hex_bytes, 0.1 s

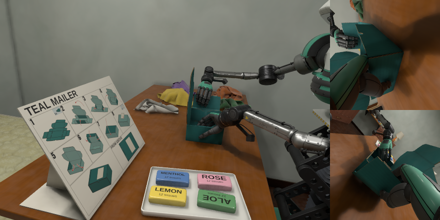R 227 353 1158, -22 91 -36, -7 -38 -92, 0, tips 16 41 122, 21 54 123, 4 55 123, -13 55 121, -28 57 110. L 176 402 877, -71 68 17, -31 -8 -95, 3, tips 16 -39 123, 19 -58 125, 3 -55 125, -12 -53 121, -27 -55 109. Base. Camera 434, 2 32 95, 100 -5 0

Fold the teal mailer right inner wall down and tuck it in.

7F18857E58A1802800FFF7F27CE824800800800800800800800800800800800800800800800800800800FFF800800800800800800800800800800800800800800800800800800
